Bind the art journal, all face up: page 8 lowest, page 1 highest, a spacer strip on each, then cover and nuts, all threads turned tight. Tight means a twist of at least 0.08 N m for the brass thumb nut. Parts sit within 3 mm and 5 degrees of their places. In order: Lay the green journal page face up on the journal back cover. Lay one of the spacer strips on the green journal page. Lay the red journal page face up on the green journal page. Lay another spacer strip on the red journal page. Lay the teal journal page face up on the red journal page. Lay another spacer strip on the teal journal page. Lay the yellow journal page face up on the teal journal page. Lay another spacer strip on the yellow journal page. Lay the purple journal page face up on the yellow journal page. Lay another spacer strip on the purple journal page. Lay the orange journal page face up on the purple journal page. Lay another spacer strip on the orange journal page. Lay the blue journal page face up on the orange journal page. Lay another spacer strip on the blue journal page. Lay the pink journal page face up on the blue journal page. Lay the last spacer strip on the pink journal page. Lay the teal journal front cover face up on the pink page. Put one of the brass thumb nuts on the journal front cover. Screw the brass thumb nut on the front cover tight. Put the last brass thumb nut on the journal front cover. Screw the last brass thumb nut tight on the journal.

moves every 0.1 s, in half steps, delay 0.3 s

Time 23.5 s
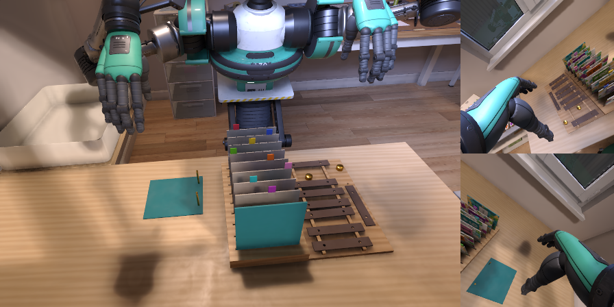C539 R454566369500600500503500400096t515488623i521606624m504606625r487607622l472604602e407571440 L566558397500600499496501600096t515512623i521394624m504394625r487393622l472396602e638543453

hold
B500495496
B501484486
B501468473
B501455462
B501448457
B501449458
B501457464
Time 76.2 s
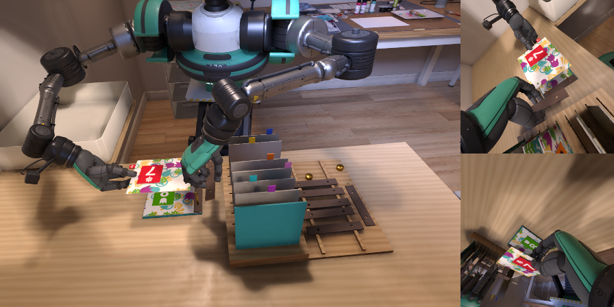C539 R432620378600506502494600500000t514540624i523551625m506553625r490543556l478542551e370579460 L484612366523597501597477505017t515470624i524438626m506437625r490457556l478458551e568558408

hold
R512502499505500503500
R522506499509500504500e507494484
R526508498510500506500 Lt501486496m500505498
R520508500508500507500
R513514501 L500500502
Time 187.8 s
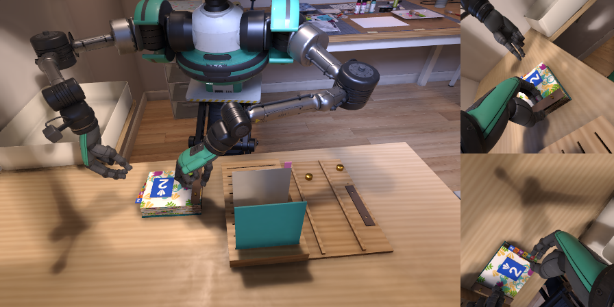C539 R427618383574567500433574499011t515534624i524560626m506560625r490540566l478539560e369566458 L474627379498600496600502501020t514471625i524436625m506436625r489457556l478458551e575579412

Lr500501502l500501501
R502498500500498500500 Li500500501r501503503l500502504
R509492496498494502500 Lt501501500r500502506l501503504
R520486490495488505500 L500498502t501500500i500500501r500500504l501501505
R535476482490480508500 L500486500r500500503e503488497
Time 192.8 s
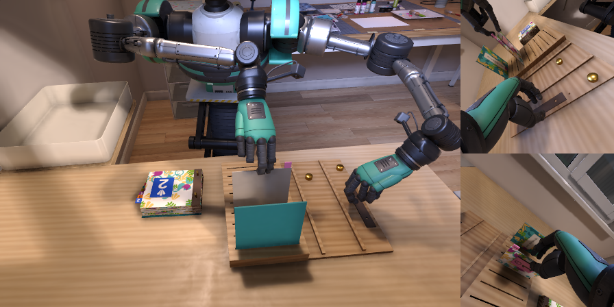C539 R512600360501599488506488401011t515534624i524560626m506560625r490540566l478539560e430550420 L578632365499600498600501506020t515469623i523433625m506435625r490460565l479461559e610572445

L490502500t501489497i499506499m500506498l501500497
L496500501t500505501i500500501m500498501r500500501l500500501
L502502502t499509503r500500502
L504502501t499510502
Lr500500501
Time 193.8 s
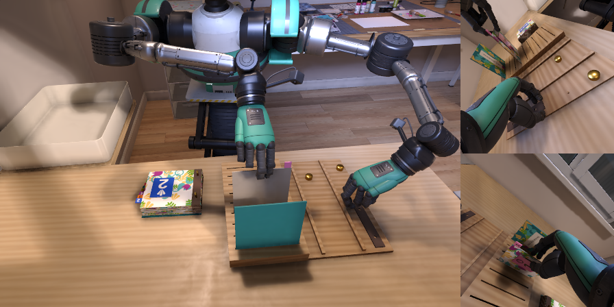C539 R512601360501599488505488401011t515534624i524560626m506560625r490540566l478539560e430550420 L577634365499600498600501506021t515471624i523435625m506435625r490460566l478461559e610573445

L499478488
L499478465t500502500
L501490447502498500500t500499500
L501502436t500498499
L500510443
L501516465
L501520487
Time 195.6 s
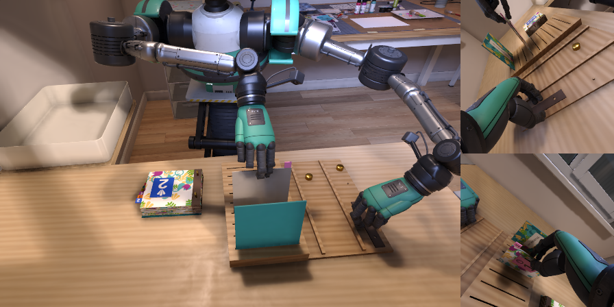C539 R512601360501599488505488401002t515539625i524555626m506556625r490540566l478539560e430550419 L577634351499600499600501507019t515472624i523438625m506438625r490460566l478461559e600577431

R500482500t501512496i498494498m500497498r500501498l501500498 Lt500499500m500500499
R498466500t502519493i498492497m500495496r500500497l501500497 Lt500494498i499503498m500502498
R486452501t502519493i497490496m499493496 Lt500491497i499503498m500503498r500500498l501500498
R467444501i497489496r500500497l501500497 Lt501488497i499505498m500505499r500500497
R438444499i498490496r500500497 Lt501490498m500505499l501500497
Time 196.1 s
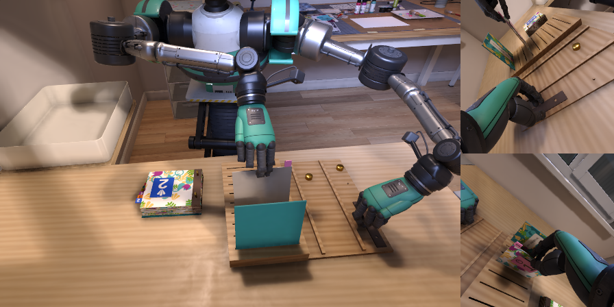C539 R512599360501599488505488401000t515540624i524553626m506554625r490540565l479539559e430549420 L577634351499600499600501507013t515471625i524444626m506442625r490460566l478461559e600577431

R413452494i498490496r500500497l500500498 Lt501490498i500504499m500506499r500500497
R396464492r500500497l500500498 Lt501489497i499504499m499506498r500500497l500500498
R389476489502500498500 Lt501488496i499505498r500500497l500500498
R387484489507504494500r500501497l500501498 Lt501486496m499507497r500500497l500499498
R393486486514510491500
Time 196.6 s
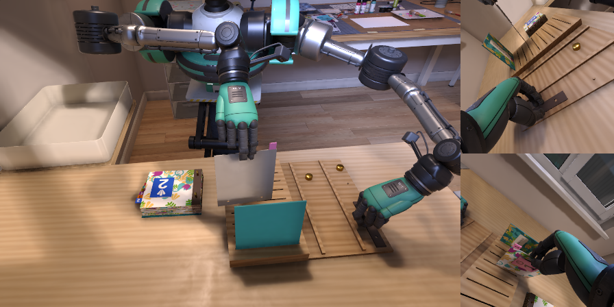C539 R498586359502599488505488401000t514541624i524552626m506554625r491540561l479539555e415544424 L577634351499600499600501507007t515467624i523447625m507444625r490460562l479461556e600577431

R419490487522514487500 Lr500499497l500499498
R446496487525518484500r499501499l500501498
R463498488529522482500 L502506502500500500500
R466498487529522482500 L502504502r499499499l500499498
R467498489529522482500r500501499l500501499 L500492502
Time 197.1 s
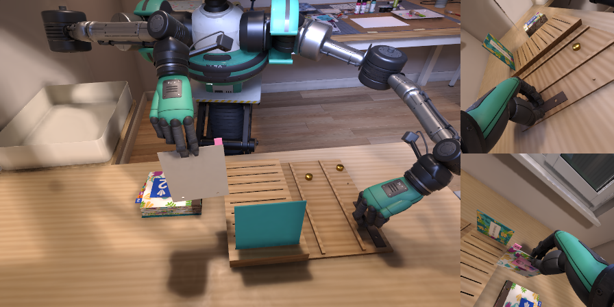C539 R472583357511599500496500400000t514541624i524552626m506554625r490541557l479541552e399546430 L577634351499600499600501507007t515467624i523447625m506444625r490459558l478459553e600577431

R465502491527522482500 L502474502
R464504493526522480500 L504442499r500499499
R463506498526522478500 L508416500502500500500
R461510500526524478500 L509396502e504464499
R462516502524524480500 L507388503502500498500
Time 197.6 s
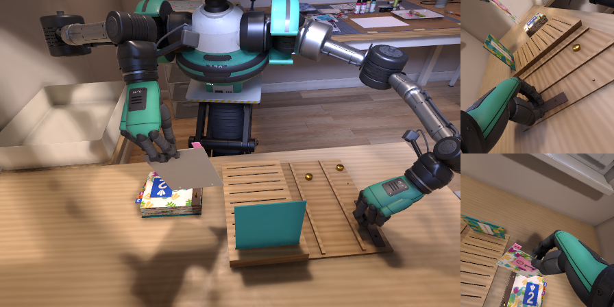C539 R465583355527594518480524405000t514541624i524552626m506554625r490542556l478542551e398549430 L577631351499600499600501507006t515466624i523447625m506444626r490458557l478458551e601575432

R462518502524524480500 L498382502501502496500
R462520504524524478500 L484386503501502494500
R460520506524524478500e477514515 L457402507500500492500
R459524511522524479500 L427424512500500492500
R462524512522524479500 L401456517501502494500
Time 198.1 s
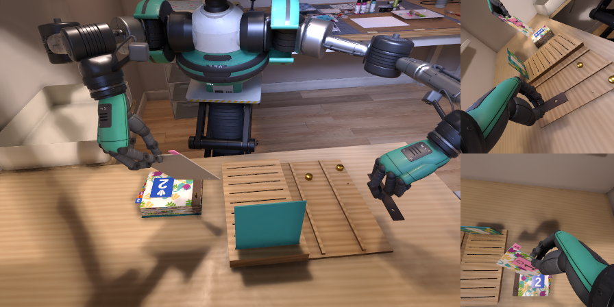C539 R457585356549582530469549418000t514541624i524552626m506554625r490542556l478542551e394554431 L578604352501600499600499506006t515466624i523447625m506444626r490458556l478458551e601566431

R465532516524524478500 L388482520501502494500
R465534518524524478500 L383498519e489498486
R465536520524524478500 L383500519499500496500e486494485
R466536524524524478500 L381498519499500496500e479494478
R469536525524524478500 L382498521501500496500e469496468
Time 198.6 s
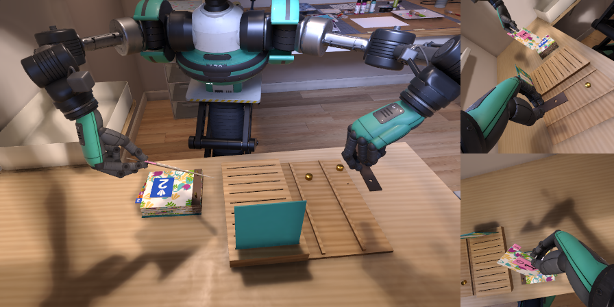C539 R448592359570564532465570438000t514541624i524552626m506554625r490542556l478542551e387560436 L557590355508600499600492505006t515466624i523447625m506443626r490458556l478458551e599564428

R469536525524524478500 L383498519501500496500e464496467
R473538526522524479500 L383500519499502496500e460494466
R476538530522522481500 L383500519499502496500
R479538533522522481500 L383500519499500496500
R479538533522522481500 L384500521499500496500
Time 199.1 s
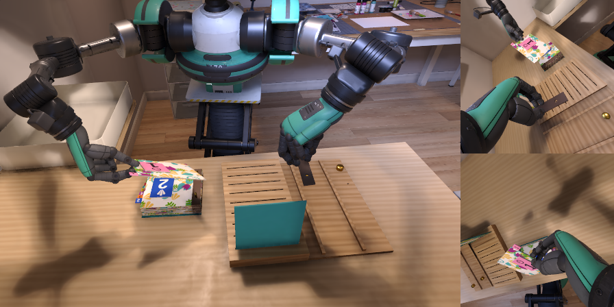C539 R440601365588540524470588464000t514541624i524552626m506554625r490542556l478542551e379567444 L524590360512599500599488505006t515466624i523447625m506443626r490458556l478458551e591562421

R481538535522522479500 L386504520499500496500e432488461
R483536534520522479500 L391520517501502494500e431492466
R483536536521522481500 L403542517501502494500e436502471
R485536534521520483500 L431568511499500494500
R487532527517516484500 L459582507499500494500
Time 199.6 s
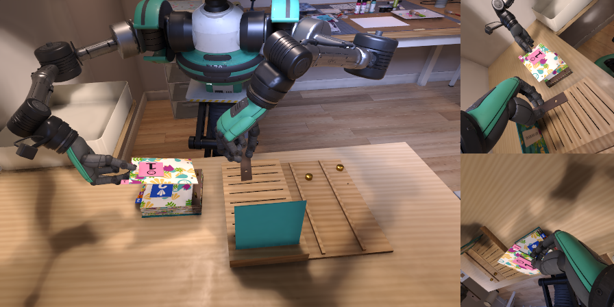C539 R435610373597520512482597487000t514541624i524552626m506554625r490542556l478542551e372573454 L495592365517599500598483504006t515466624i523447625m506443626r490458556l478458551e575560411

R494528518510510490500 L480582504499500494500
R498524509 L491568504499502496500
R500516502 L498538500
R500510500 L500514500500500500500
hold
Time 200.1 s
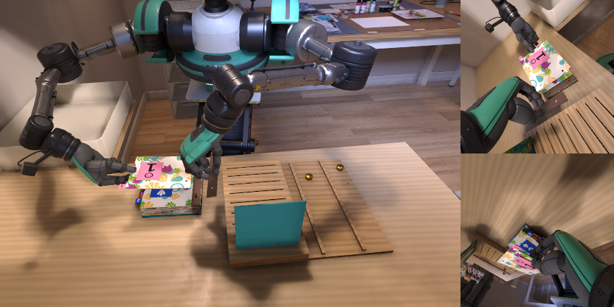C539 R432617378600509501491600500000t514541624i524552626m506554625r490542556l478542551e369577461 L484609366523597500597477504006t515466624i523447625m506443626r490458556l478458551e567566407

hold
hold
R511502502507502503500
R521506504511504504500
R525508503513504503500
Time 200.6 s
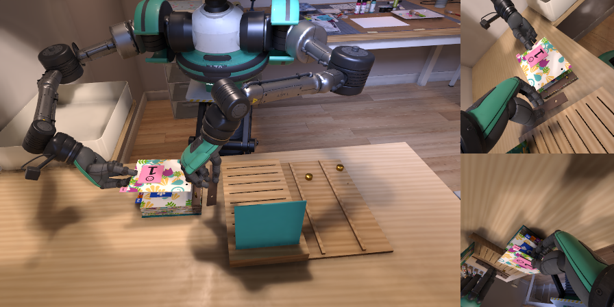C539 R432619379600509501491600500000t514541624i524552626m506554625r490542556l478542551e369577461 L484612366523597500597477503006t515466624i523447625m506443626r490458556l478458551e567567407

R521508504511502502500
R513510501
R504514501
hold
R500504500
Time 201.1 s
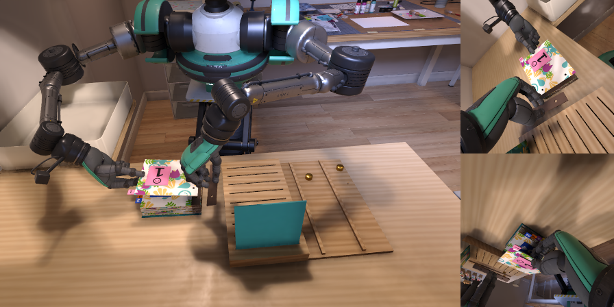C539 R437622379599511500489599509000t514541624i524552626m506554625r490542556l478542551e370577458 L484612366523597500597477503006t515466624i523447625m506443626r490458556l478458551e567567407

hold
hold
R500502500
R500504500
R500506500
R500506500
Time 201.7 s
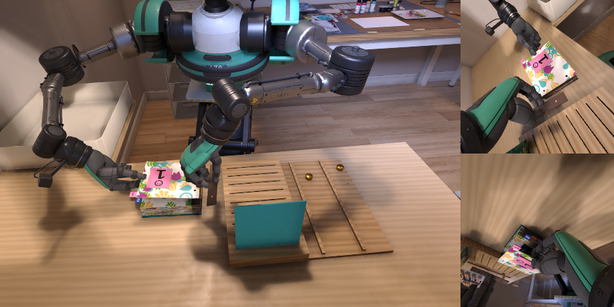C539 R437623379599511500489599509000t514541624i524552626m506554625r490542556l478542551e371578458 L484612366523597500597477503006t515466624i523447625m506443626r490458556l478458551e567567407

R500508500
R500510500500500502500
R502508500
R502504500500500502500
R502500500500500502500
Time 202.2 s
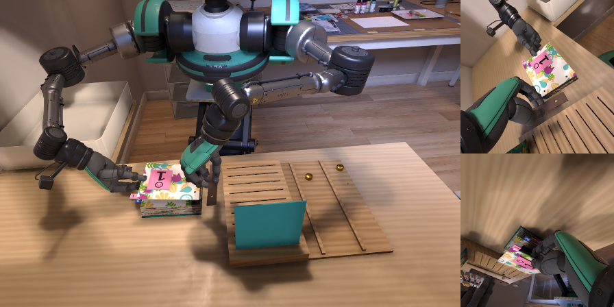C539 R437625379599511500489599509000t514541624i524552626m506554625r490542556l478542551e371579458 L484612366523597500597477503006t515466624i523447625m506443626r490458556l478458551e567567407

R500500500498500502500
R498500500498500502500
R498500502
R501500504500500502500
R501500504500500502500e500490498
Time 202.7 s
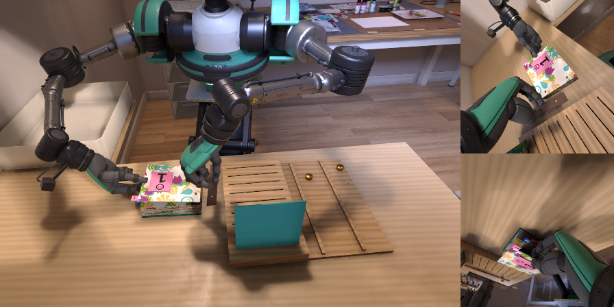C539 R437626379599513500487599509000t514541624i524552626m506554625r490542556l478542551e371579457 L484612366523597500597477503006t515466624i523447625m506443626r490458556l478458551e567567407

R500498502501500504500
R502494500500500508500
R502496500501500512500 L500502502
R502494498499500515500
R500494500500500518500
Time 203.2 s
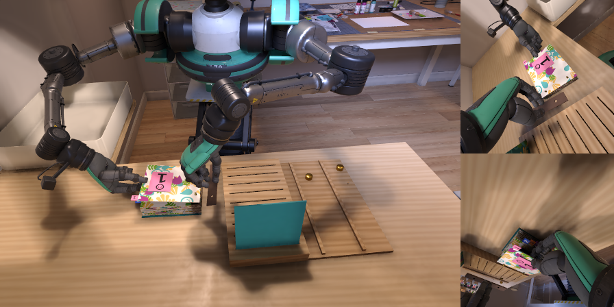C539 R437626379599515500485598509000t514541624i524552626m506554625r490542556l478542551e371577457 L484612366523597500597477503006t515466624i523447625m506443626r490458556l478458551e567567407

R500494502499500523500
R500496500499500525500
R500498500499500523500
R498498500499500515500
hold
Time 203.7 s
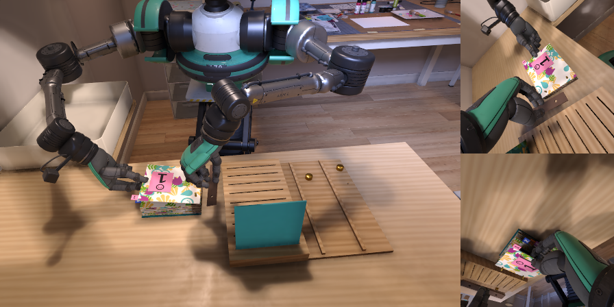C539 R437626379595531500469595509000t514541624i524552626m506554625r490542556l478542551e371574456 L484612366523597500597477503006t515466624i523447625m506443626r490458556l478458551e567567407

R498500500500500502500
hold
R500498500500500502500t503514495i498492497m500494497r500501500
R502498502500500510500t501505499i499497499m500498499
R502496502500500520500t500499500i500501500m500501500r500499500
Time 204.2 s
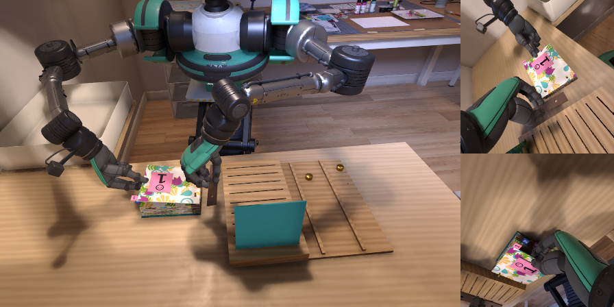C539 R437626379592539500461592509000t514541624i524552626m506554625r490542556l478542551e371572455 L484612366523597500597477503006t515466624i523447625m506443626r490458556l478458551e567567407

R504496501499500525500t500499500i500501500m500501500r500499500
R506496501499500525500t500498500i500502500m500501500 L498498502
R506498501499500523500t500498500i500502500m500502500 L490500510499500506500
R502496502499500516500t500494499i500508500m500505499r500500501l500499501 L480500523499498513500
R497498503500498510500i500505499m500505499r500498503l501497503 L467502538498496521500
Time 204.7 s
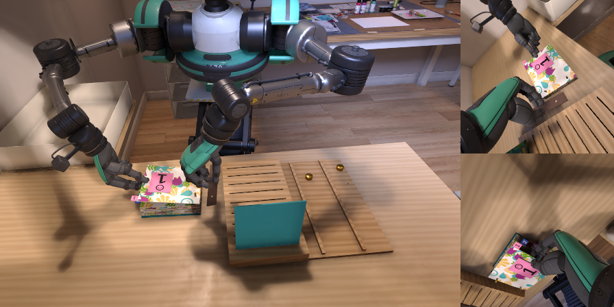C539 R438626379584554500446584508002t514539625i524555626m506557626r490542556l478542550e373570453 L484612366523597500597477503006t515466624i523447625m506443626r490458556l478458551e567567407

R488498501t501496500m500504500r500499506l500499504 L457502548498496527500e527514511
R475496499500500500500r500499504l500499503 L454504553496496529500
R464490502498500500500r500500503l500499505 L459506548497496525500
R459478509495496505500m500498500r500500502l501499504 L472512531499498516500
R462466514492494512500r500500502l501500504 L486518513500498508500
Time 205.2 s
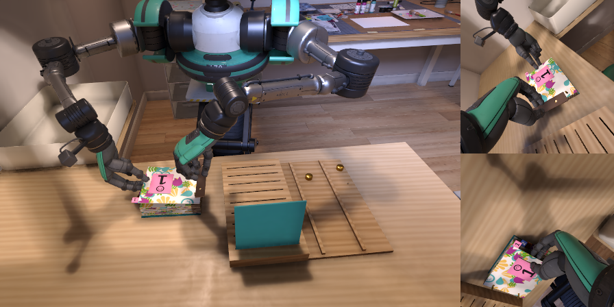C539 R435625379580559500441580508013t515533624i524560625m506562625r490540561l478540554e373569452 L475613375505600498600495506006t515466624i523447625m506443626r490458556l478458551e572570409

R471464517491492514500r500500502 L498516502
R483468516493494514500r500500502
R492480510r500500502l500500501 L500502502
R498492502498498502500r500500502
R500500500 L500500500
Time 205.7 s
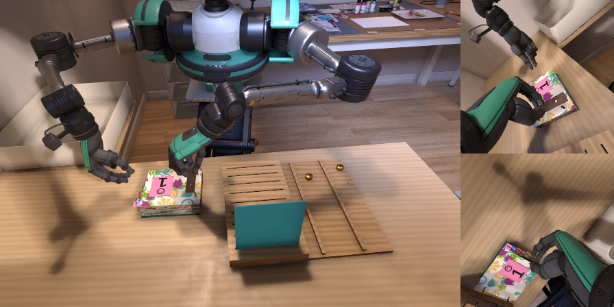C539 R427619382575566500434575501012t515533624i524560625m506560625r490540564l479539559e370566458 L471616379497600497600503508006t515466624i523447625m506443626r490458556l478458551e574573410

hold
L502500500
L508510500
L513520501500498502500
L510524500
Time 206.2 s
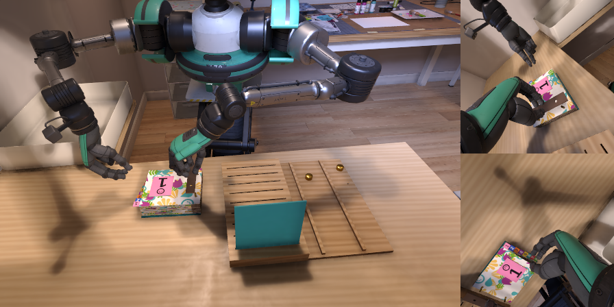C539 R427618383574567500433574500012t515533624i524560625m506560625r490540566l479539560e369565458 L471616379497600497600503508006t515466624i523447625m506443626r490458556l478458551e574573410

L504522499
L502518500
L500512500
L500508500
L500508500
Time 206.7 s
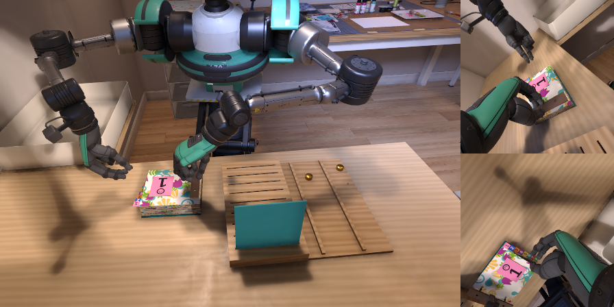C539 R427618383574567500433574500012t515533624i524560625m506560625r490540566l479539560e369565458 L472621379497600498600504509006t515466624i523447625m506443626r490458556l478458551e576576412

L498510502
L498510502
L500508500
hold
L502500500
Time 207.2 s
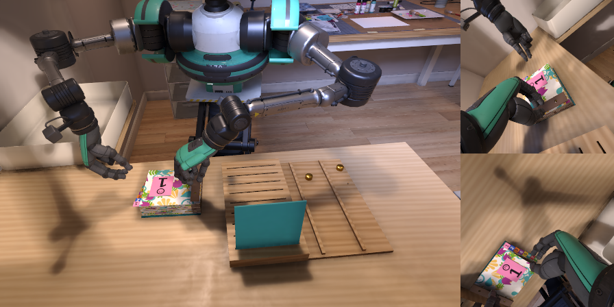C539 R427618383574567500433574500012t515533624i524560625m506560625r490540566l479539560e369565458 L472624379497600498600504509006t515466624i523447625m506443626r490458556l478458551e576577412

L502500502
hold
L498500502
L498502502
L498502500
L500504498
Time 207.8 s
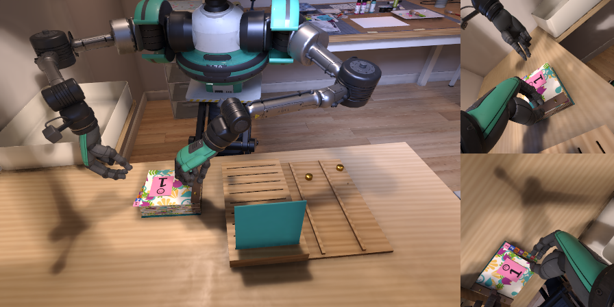C539 R427618383574567500433574500012t515533624i524560625m506560625r490540566l479539560e369565458 L472625379497600498600504509006t515466624i523447625m506443626r490458556l478458551e576578412

L500506500
hold
hold
hold
R509494492497496503500 Lt502489496i499503499m500505497r500499500l500500501
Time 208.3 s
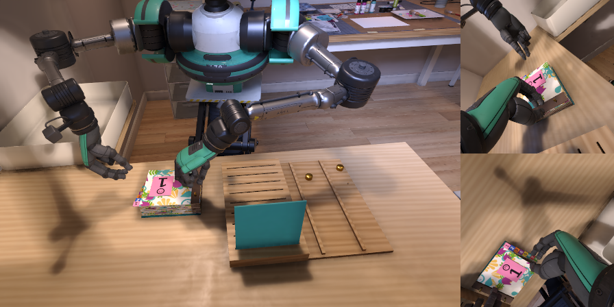C539 R427618383574567500433574500012t515533624i524560625m506560625r490540566l479539560e369565458 L472626379497600498600504509006t515466624i523447625m506443626r490458556l478458551e576578412

R521488481495488505500 Lt501497498i500495500m500498498r500502502l500500503
R538478465490480510500 Lt501506500i501488501m500490500r500502505l501502506
R548472455486474513500e533480446 L502498500t500510500i501488500m500488500r500502509l501502507
R557466449483470514500 L500486500t500511501i500488501
R558466447483468516500 L502470500t500506501l500501503e502482498
R560466446483468516500 L504442501r500500502e503468497
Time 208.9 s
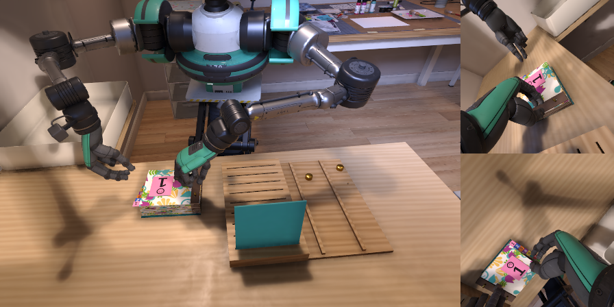C539 R432615378571571504430571489012t515533624i524560625m506560625r490540566l479539560e374563450 L472626379497600497600503509015t515468624i524439625m506438625r490460560l478460555e576578412

R560466446483468516500 L511422502500496500500i500499500
R560466446483468514500 L525406503500490500500t500499500
R560466446481466514500 L540402506502484500500
R560466448481466516500 L557404508502482500500
R560466448483468516500 L568414510502480500500
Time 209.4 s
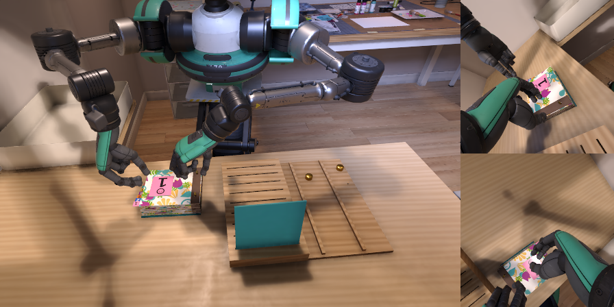C539 R446607364558581512429557460012t515533624i524560625m506560625r490540566l479539560e387558436 L474613379497600497599504511031t515476625i523431626m506431625r490460566l478461559e578571412

R560466448483468514500 L585432513500478498500e565468545
R560468446481468514500 L597452514502476498500e576476559
R560466448481468514500 L605474514502476500500e579488571
R560468448483468516500 L610490515502476500500e577498582
R563468452483468516500 L614498514502476498500e573500591
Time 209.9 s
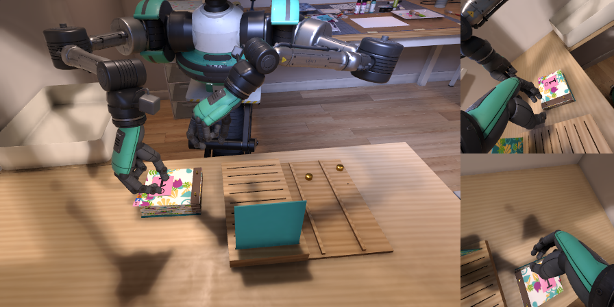C539 R462598349541590514440538430012t515533624i524560625m506560625r490540566l479539560e403553426 L493591382497600497595503530030t515476625i523431626m506431625r490460566l478461559e593563422

R564472456481468514500 L614500514502476498500
R568478465481468514500 L612500515502476500500
R572484474481468514500 L610500515502478500500
R581490485483468514500 L610502515502478498500
R585494494483468514500 L607508514502476498500
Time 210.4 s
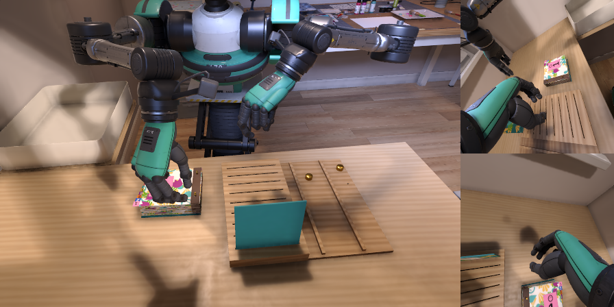C539 R475591338526596510457520412012t515533624i524560625m506560625r490540566l479539560e422550421 L519590386498600497588503548030t515476625i523431626m506431625r490460566l478461559e611563446

R588498501481468516500 L599530513502472498500
R590502507481468516500 L582556511502470500500
R592504509483468514500 L551584508502472498500e507504562
R586506508483468514500 L521600504500478498500
R569518506486474511500 L504604499500484498500
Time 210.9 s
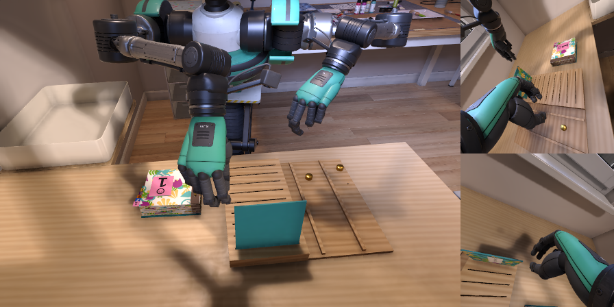C539 R496590335510599500483502402012t515533624i524560625m506560625r490540566l479539560e437549420 L546594390499600498575502566030t515476625i523431626m506431625r490460566l478461559e618562471

R546526502491484508500e525526501 L500600500500490500500
R523522501497492503500e512526497 L498584500
L498566500
L498536500
hold
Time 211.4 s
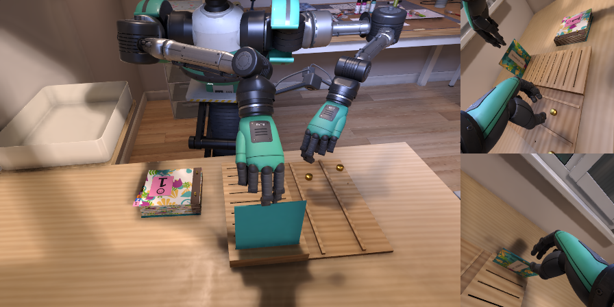C539 R513594336501600490505490401012t515533624i524560625m506560625r490540566l479539560e446553420 L551619390500600498564501577030t515476625i523431626m506431625r490460566l478461559e618563475

R500498502 L500500502
hold
R500500500
R500508498
R499518496
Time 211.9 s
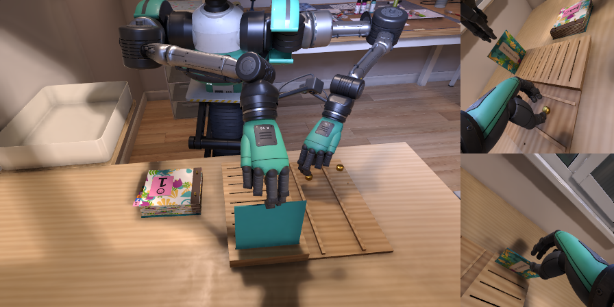C539 R513594336501599490505490401012t515533624i524560625m506560625r490540566l479539560e446553420 L551626390500600498564502577030t515476625i523431626m506431625r490460566l478461559e618563474

R502524498
R500524498
R500520500
R500516500
hold
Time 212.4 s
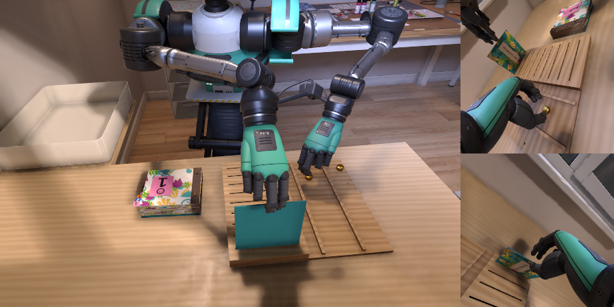C539 R514598335501599490505490401012t515533624i524560625m506560625r490540566l479539560e446555419 L551626390500600498564501577030t515476625i523431626m506431625r490460566l478461559e618563474

hold
hold
L502512500
L504524501
L504528501
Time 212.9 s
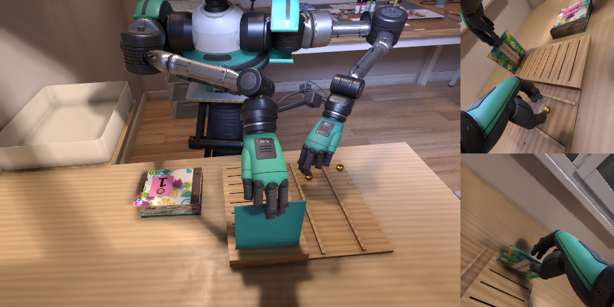C539 R514601335501599490505490401012t515533624i524560625m506560625r490540566l479539560e446556419 L551626390500600498564502577030t515476625i523431626m506431625r490460566l478461559e618563474

L502524500
L500520500
L498516500
L500512500
L500510500
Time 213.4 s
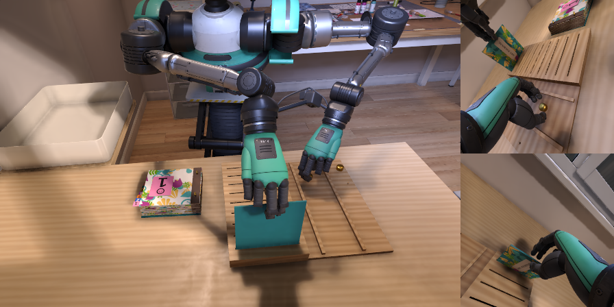C539 R514601335501599490505490401012t515533624i524560625m506560625r490540566l479539560e446556419 L552632390500600498564501577030t515476625i523431626m506431625r490460566l478461559e618563473

hold
hold
hold
hold
hold
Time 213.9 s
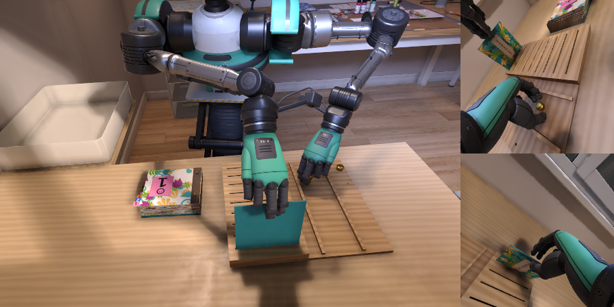C539 R514601335501599490505490401012t515533624i524560625m506560625r490540566l479539560e446556419 L551634390500600498564501577030t515476625i523431626m506431625r490460566l478461559e618563472

R500500500t500503500i500498500m501498500 Lt500496500i500503500m500503500
R500502500t500505500i500496500m501496500 Lt500494500i500506500m500505500
Rt500505500i500495500m500495500
Rt500505500i500495500m500495500 Lt500495500i500506500m500505500
R500498500t500505500i499495500m500495500 Lt500495500i500506500m500505500
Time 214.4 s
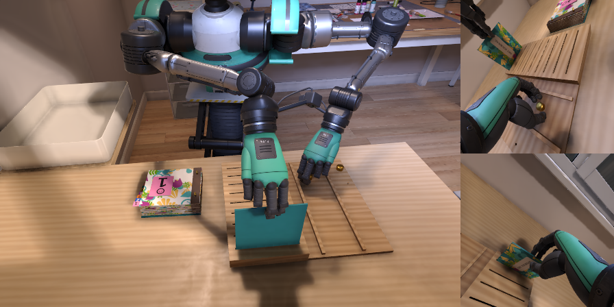C539 R514601335501599490505490401008t515535624i524558625m507558625r490540566l479539560e446556419 L551634390500600498564501577024t515472625i523433626m506433625r490460566l478461559e618563472

R500494500t500503500i499495500m500495500 Lt500495500i500506500m500505500
R500482500t501509497i499496499m499497498r500500499l500500499 Lt500500499i500502500m500502500
R498466500t502519492i498493496m499493495r500500497l500500497 Lt500494498i500503499m500502499r500500499
R486452501t503526487i497490494m499490493l501500497 Lt501488496i499505498m500504498r500500497l501499498
R467444501t503524489r500500497 Lt501483495i499507497m500506497
